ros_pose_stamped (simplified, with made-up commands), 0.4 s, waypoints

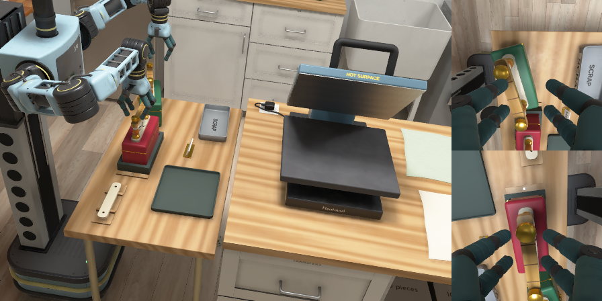R 361 -76 217, 0 0 -100, -99 12 0, 36, tips 19 -26 131, 19 27 131, -19 26 131, -19 -26 131. L 353 270 254, 0 0 -100, 100 0 0, 44, tips 19 30 131, 19 -30 131, -19 -30 131, -19 30 131. Base. Camera 736 -1334 1090, -4 79 -61, 99 12 9
right_pose: {position: {x: 0.3607, y: -0.0759, z: 0.2171}, orientation: {x: 0.663, y: -0.749, z: 0.001, w: 0.000}}
right_gripper: {position: 0.0361}
right_thumb: {thumb_x: 0.0188, thumb_y: -0.0257, thumb_z: 0.1308}
right_index: {index_x: 0.0186, index_y: 0.0266, index_z: 0.1311}
right_middle: {middle_x: -0.0186, middle_y: 0.0257, middle_z: 0.1308}
right_ring: {ring_x: -0.0186, ring_y: -0.0257, ring_z: 0.1308}
left_pose: {position: {x: 0.3528, y: 0.2696, z: 0.2539}, orientation: {x: 0.708, y: 0.707, z: -0.001, w: 0.000}}
left_gripper: {position: 0.0437}
left_thumb: {thumb_x: 0.0186, thumb_y: 0.0301, thumb_z: 0.1310}
left_index: {index_x: 0.0186, index_y: -0.0298, index_z: 0.1314}
left_middle: {middle_x: -0.0186, middle_y: -0.0298, middle_z: 0.1314}
left_ring: {ring_x: -0.0186, ring_y: 0.0301, ring_z: 0.1314}
base: {forward: 0.0000, left: 0.0000, turn_left: 0.000}

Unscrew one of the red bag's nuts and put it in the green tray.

right_pose: {position: {x: 0.3751, y: -0.0865, z: 0.2128}, orientation: {x: 0.207, y: -0.978, z: 0.000, w: 0.002}}
right_gripper: {position: 0.0363}
right_thumb: {thumb_x: 0.0188, thumb_y: -0.0256, thumb_z: 0.1308}
right_index: {index_x: 0.0186, index_y: 0.0270, index_z: 0.1310}
right_middle: {middle_x: -0.0186, middle_y: 0.0258, middle_z: 0.1307}
right_ring: {ring_x: -0.0186, ring_y: -0.0258, ring_z: 0.1307}
left_pose: {position: {x: 0.3526, y: 0.2694, z: 0.2540}, orientation: {x: 0.708, y: 0.707, z: -0.001, w: 0.000}}
left_gripper: {position: 0.0438}
left_thumb: {thumb_x: 0.0186, thumb_y: 0.0305, thumb_z: 0.1315}
left_index: {index_x: 0.0186, index_y: -0.0297, index_z: 0.1314}
left_middle: {middle_x: -0.0186, middle_y: -0.0297, middle_z: 0.1314}
left_ring: {ring_x: -0.0186, ring_y: 0.0310, ring_z: 0.1315}
base: {forward: -0.0001, left: 0.0000, turn_left: 0.000}
